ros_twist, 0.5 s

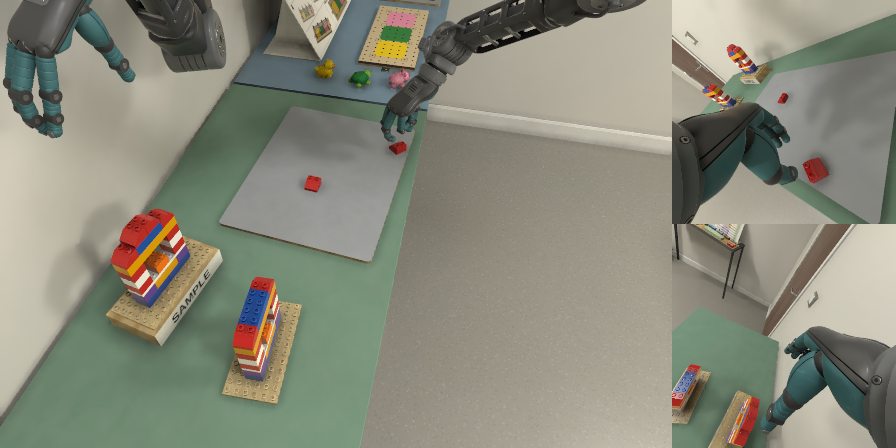R 379 -85 475, 0 0 -100, 100 0 0, 96, tips 15 -12 123, 21 106 124, 4 106 125, -13 107 122. L -199 101 87, 1 0 -100, -88 47 0, 39, tips 15 -20 124, 24 -74 126, 6 -74 125, -10 -40 66. Base. Camera 653 391 800, -56 -31 -77, -47 88 0

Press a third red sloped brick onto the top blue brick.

right_twist: {linear: {x: 0.000, y: 0.000, z: 0.000}, angular: {x: 0.00, y: 0.00, z: 0.00}}
right_gripper: {position: 0.096}
right_thumb: {thumb_x: 0.000, thumb_y: 0.000, thumb_z: 0.000}
right_index: {index_x: 0.000, index_y: 0.000, index_z: 0.000}
right_middle: {middle_x: 0.000, middle_y: 0.000, middle_z: 0.000}
right_ring: {ring_x: 0.000, ring_y: 0.000, ring_z: 0.000}
left_twist: {linear: {x: -0.037, y: -0.011, z: -0.044}, angular: {x: 0.00, y: 0.00, z: 0.01}}
left_gripper: {position: 0.039}
left_thumb: {thumb_x: 0.000, thumb_y: 0.000, thumb_z: 0.000}
left_index: {index_x: 0.000, index_y: 0.000, index_z: 0.000}
left_middle: {middle_x: 0.000, middle_y: 0.000, middle_z: 0.000}
left_ring: {ring_x: 0.000, ring_y: 0.000, ring_z: 0.000}
cmd_vel: {linear: {x: 0.000, y: 0.000}, angular: {z: 0.000}}
